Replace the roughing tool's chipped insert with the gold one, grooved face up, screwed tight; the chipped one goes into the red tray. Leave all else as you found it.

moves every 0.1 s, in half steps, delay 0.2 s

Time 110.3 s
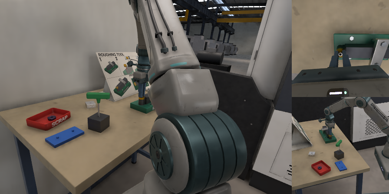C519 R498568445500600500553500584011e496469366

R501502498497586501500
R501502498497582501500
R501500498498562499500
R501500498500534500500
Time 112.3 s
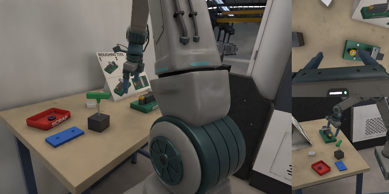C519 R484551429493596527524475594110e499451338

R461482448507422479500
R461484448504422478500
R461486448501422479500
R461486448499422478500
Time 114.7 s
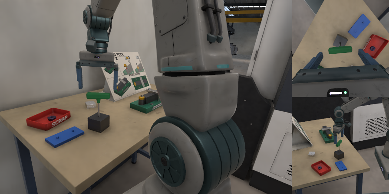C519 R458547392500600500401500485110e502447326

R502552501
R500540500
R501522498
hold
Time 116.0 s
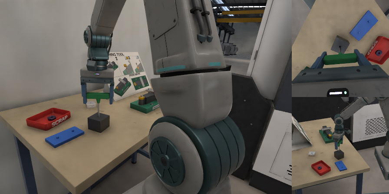C519 R458560392500600500401500485083e498449332

hold
hold
hold
R500474500
R500448500
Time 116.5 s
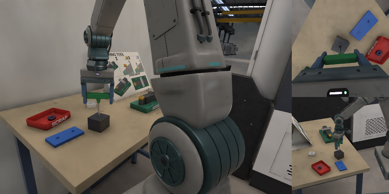C519 R458560392500600500401500485083e498450332

R502422501
R505414504
R516412521
R531424539
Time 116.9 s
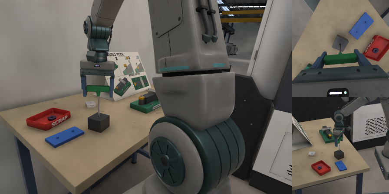C519 R458550392500600500401500485083e501448328

R536452547
R533480544
R519496526
hold
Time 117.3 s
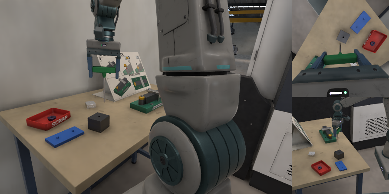C519 R462536398500600500401500485083e504447326

R502500501
hold
R501500503500496500500
R506498508504484501500
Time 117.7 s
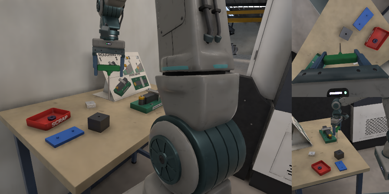C519 R465534402500600500401500485083e504447328

R511496517508470501500
R520494528510454501500
R527494539515440501500
R531492545515430499500
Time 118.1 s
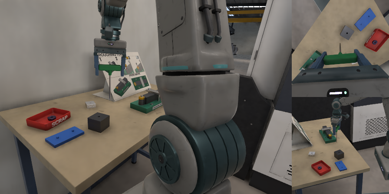C519 R467534404499600502404500474083e505447328

R531492543517426495500
R531492545515426493500
R533494545513426492500
R533496544510424489500
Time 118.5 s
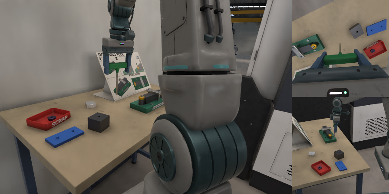C519 R473533412496599511427505432083e507447328

R533498544508424488500
R533498544507424486500
R533498544507424486500
R534498542503424484500
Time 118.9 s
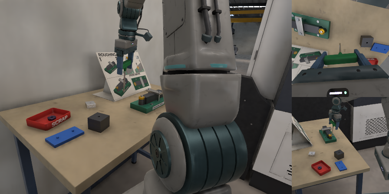C519 R479532422495599516474514405083e509448332

R534500542501424485500
R534502542497426484500
R535502540495426485500e519522547
R533502539492424487500
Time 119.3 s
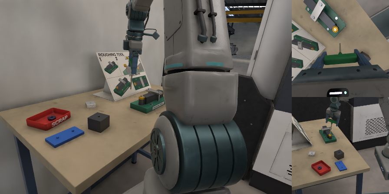C519 R487532431496599516529516406083e510450339

R535506538489426490500
R532508535486430491500
R529510532486436491500
R519516524491454495500
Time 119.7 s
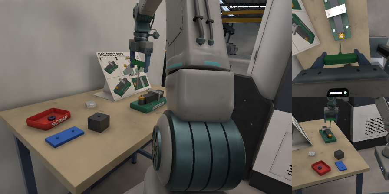C519 R494533439499600508575506434083e514455350

R512520513494472498500
R505514504
R502504501500496500500
hold
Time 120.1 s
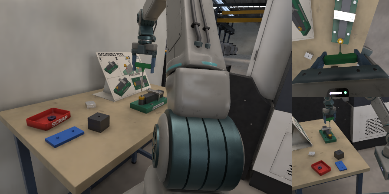C519 R498536444501600500593499464083e516461359

hold
hold
R500502500
R500506500
R501510503
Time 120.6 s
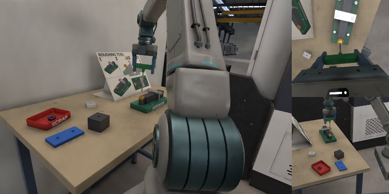C519 R499537444501600500594499465083e517461359

R501510503
R502510501
R502510501
R502510501
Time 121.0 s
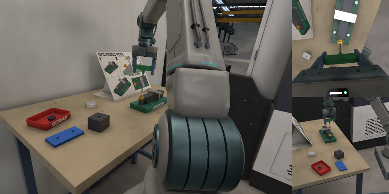C519 R499538444501600500594499465083e517462360

R500510500
R500510500
R500508500
R500510500
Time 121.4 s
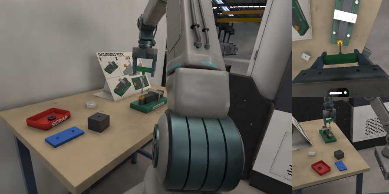C519 R499541444501600500594499465083e517462360

R500510500
R500500500
hold
hold
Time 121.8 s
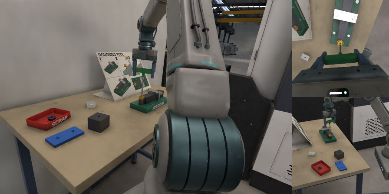C519 R499542444501600500594499465083e517462360

hold
hold
hold
R500500500498502499500
R500502500498514499500
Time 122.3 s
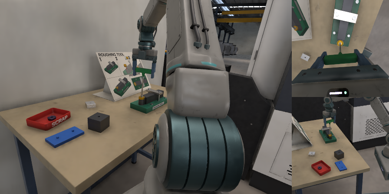C519 R499542444501600500594499465083e517462360

R500502500500530500500
R500504500500548500500
R500504500500558500500
R500504500500560500500
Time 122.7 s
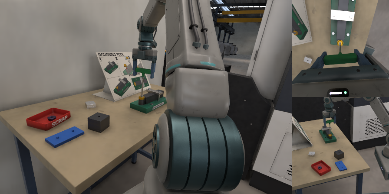C519 R499542444501600499590499456083e516462361

R502504501500562500500
R502502501500562500500
R500500500500562500500
R500502500500562500500
